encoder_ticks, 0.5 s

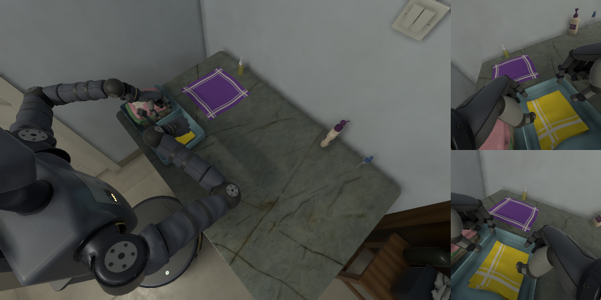R joints 64 13 -78 116 25 -93 106, 470 95 124, 11 39 -91, 99 -14 5, 23, tips 15 20 124, 15 73 125, 7 44 74, -10 40 66, -21 39 60. L joints 41 68 -46 125 62 -53 52, 486 201 124, -1 -39 -92, -99 15 -6, 24, tips 15 -20 125, 15 -73 125, 6 -44 74, -10 -40 66, -21 -39 59. Torso joints 602. Base. Camera 250 -389 876, 32 30 -90, 65 -76 -2
2782,2197,1158,3366,2331,990,3250,23,15,20,124,15,73,125,7,44,74,-10,40,66,-21,39,60,2518,2825,1521,3467,2753,1446,2634,24,15,-20,125,15,-73,125,6,-44,74,-10,-40,66,-21,-39,59,602,0,0,2048

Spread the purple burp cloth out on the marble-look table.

2782,2197,1158,3372,2330,984,3252,23,15,20,124,15,73,125,7,44,74,-10,40,66,-21,38,59,2517,2829,1522,3473,2752,1447,2637,24,16,-21,125,15,-73,126,6,-44,75,-10,-40,66,-22,-39,58,602,117,0,2048
